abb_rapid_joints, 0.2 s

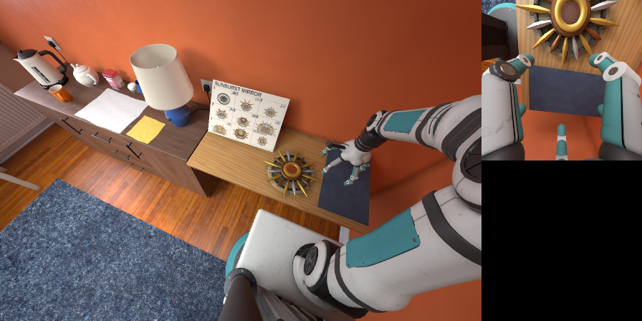R joints 5 10 124 1 46 38, 479 -31 206, 1 1 -100, 72 -70 0, 140, tips 0 -78 147, 74 -24 147, 46 63 147, -46 63 147, -74 -24 147. Torso joints 710. Base. Camera 2 213 830, 46 20 -87, 40 -91 0
MoveAbsJ [4.8,9.8,123.9,1.2,45.9,38.4], vmax, fine, tool0;
g_MoveTo 140.4;
Set_thumb [0.0,-78.1,146.5];
Set_index [74.1,-24.0,146.8];
Set_middle [46.0,63.3,146.9];
Set_ring [-46.0,63.3,147.0];
Set_little [-74.0,-24.0,147.1];
Set_torso [710.4];
Set_base [0.0,0.0,0.0];

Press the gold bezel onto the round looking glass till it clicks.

MoveAbsJ [8.9,10.3,122.7,0.1,46.6,39.8], vmax, fine, tool0;
g_MoveTo 140.6;
Set_thumb [0.0,-77.5,146.6];
Set_index [73.9,-23.8,146.8];
Set_middle [45.7,62.7,146.8];
Set_ring [-45.7,63.1,146.9];
Set_little [-73.6,-23.7,147.0];
Set_base [-0.1,0.1,0.0];
